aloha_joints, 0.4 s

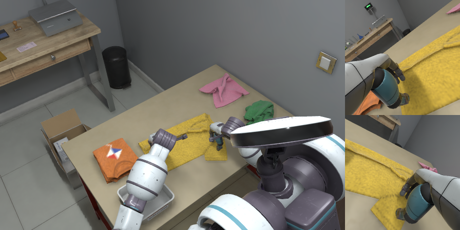R joints 34 24 -12 137 1 -108 42, 566 -248 65, 1 0 -100, 91 -42 1, 39, tips 21 28 153, 30 88 154, 6 88 155. L joints 73 29 -55 114 27 -89 51, 701 6 73, 0 -1 -100, -99 17 0, 39, tips 21 -28 153, 30 -88 154, 6 -88 154. Torso joints 437. Base. Camera -140 536 1307, 57 -42 -70, -63 -77 -5
[1.272, 0.509, -0.963, 1.990, 0.470, -1.552, 0.898, 0.33, 0.021, -0.028, 0.153, 0.030, -0.088, 0.154, 0.006, -0.088, 0.154, 0.593, 0.423, -0.207, 2.386, 0.022, -1.892, 0.738, 0.33, 0.021, 0.028, 0.153, 0.030, 0.088, 0.154, 0.006, 0.088, 0.155, 0.437, 0.000, 0.000, 0.000]

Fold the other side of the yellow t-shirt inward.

[1.243, 0.522, -0.965, 2.068, 0.450, -1.600, 0.941, 0.33, 0.021, -0.028, 0.153, 0.030, -0.088, 0.154, 0.006, -0.088, 0.154, 0.506, 0.421, -0.225, 2.413, -0.026, -1.853, 0.770, 0.33, 0.021, 0.028, 0.153, 0.030, 0.088, 0.154, 0.006, 0.088, 0.155, 0.438, 0.000, 0.000, 0.000]
